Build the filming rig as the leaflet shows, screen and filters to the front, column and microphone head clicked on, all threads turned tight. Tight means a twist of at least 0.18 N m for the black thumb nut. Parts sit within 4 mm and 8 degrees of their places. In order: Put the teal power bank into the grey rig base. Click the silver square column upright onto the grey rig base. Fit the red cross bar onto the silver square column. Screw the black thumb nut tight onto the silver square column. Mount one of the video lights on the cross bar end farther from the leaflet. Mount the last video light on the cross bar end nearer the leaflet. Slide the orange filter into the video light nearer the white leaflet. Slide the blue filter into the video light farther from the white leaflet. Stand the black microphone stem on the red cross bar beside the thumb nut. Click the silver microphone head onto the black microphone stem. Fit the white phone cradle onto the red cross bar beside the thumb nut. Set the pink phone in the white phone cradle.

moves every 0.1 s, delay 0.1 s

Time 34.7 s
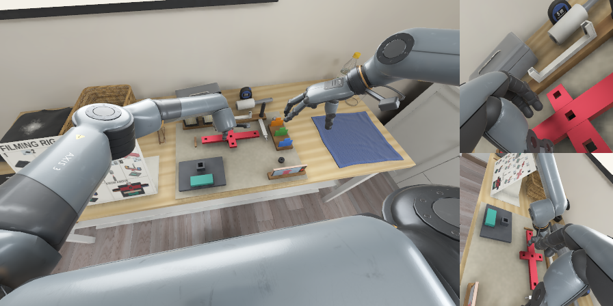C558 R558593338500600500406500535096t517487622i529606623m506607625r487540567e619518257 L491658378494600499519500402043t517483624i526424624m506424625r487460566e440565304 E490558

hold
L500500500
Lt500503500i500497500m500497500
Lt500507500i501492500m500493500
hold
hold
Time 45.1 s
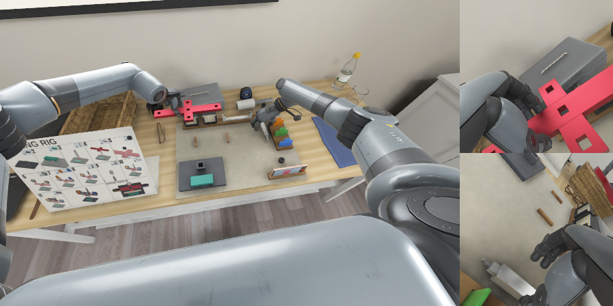C558 R542663393499598518402502482052t517512623i527581625m506581625r487540566e578576314 L443631389510599502515501401029t517477624i525431624m506432624r486457556e401550292 E490558

hold
hold
hold
R500503499
R500506499501500499500
R500508499
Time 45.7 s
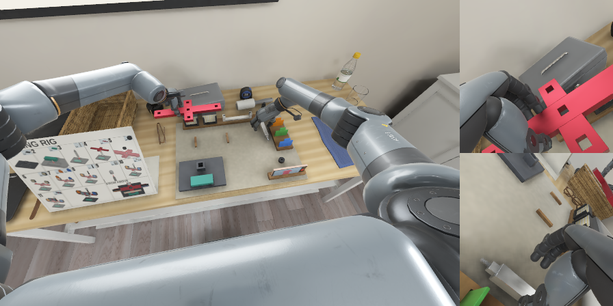C558 R541663393497599517402501481052t517512623i527581625m506581625r487540566e575576315 L443631389510599502515501401029t517477624i525431624m506432624r486457556e401550292 E490558

R500508499
R500507499
R500505500
hold
hold
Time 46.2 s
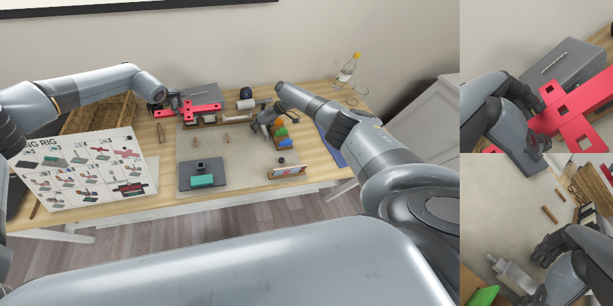C558 R541667393498598517402501481052t517512623i527581625m506581625r487540566e572578315 L443631389510599502515501401029t517477624i525431624m506432624r486457556e401550292 E490558

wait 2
Rt500503500i500497500m500497500
Rt500505500i500495500m500495500
Rt500505500m500495500
Rt501500500i500495500m500495500
Rt500498500i500495500m500495500
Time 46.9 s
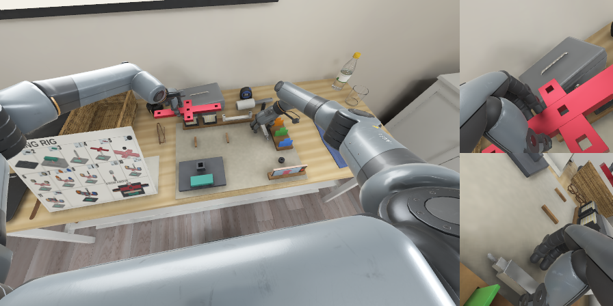C558 R541667393498598518402502481045t517515624i526577625m506577625r487540566e571578315 L443631389510599502515501401029t517477624i525431624m506432624r486457556e401550292 E490558

Rt500498500i500495500m500495500
Ri500495500m500495500
Ri500495500m500495500
Ri499495500m500495500
Ri499495500m500495500
